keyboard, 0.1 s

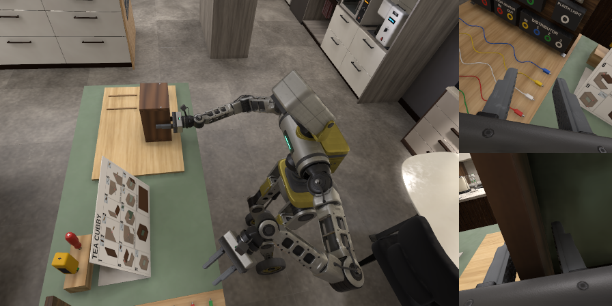R -260 1010 997, -98 0 -18, -18 0 98, 37. L 37 819 226, -70 53 -49, -57 0 82, 42. Base. Camera 2019, 8 77 63, 99 -11 0

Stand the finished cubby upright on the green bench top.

R> x37
